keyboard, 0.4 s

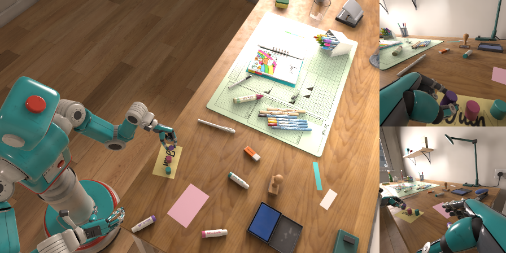R -196 825 268, 19 49 85, 98 -16 -12, 63, tips 10 -8 81, 14 69 82, 3 70 83, -8 70 80, -19 69 68. L -34 911 518, 28 64 -71, -93 0 -37, 9, tips 10 -17 83, 10 -42 83, 4 -29 46, -6 -26 41, -14 -26 37. Camera 948, 3 83 55, 100 -3 0

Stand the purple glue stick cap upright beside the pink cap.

L> a1 f14 w3 k1 x9 thumb 1 -1 -1 index 1 -1 0 ring -1 -1 -1
